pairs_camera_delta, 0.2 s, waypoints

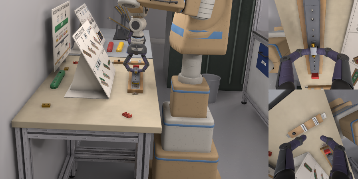R 8 -239 1950, -3 94 34, 84 21 -50, 40, tips 0 -28 146, 0 28 147. L 10 -81 1695, -3 94 34, -100 -4 1, 13, tips 0 16 129, 0 -14 130. Base. Camera 548, 4 -94 -34

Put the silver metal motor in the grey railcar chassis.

R: position x=+0 y=+0 z=+0 rotation rx=+0.1 ry=+0.0 rz=+0.0 grip=-1 thumb thumb_x=+0 thumb_y=+0 thumb_z=+0 | L: position x=-1 y=+4 z=+1 rotation rx=+0.1 ry=+0.0 rz=+0.1 grip=-13 thumb thumb_x=+0 thumb_y=-5 thumb_z=-3 index index_x=+0 index_y=+9 index_z=-5 | base forward=+0 left=+0 turn_left=+0.0
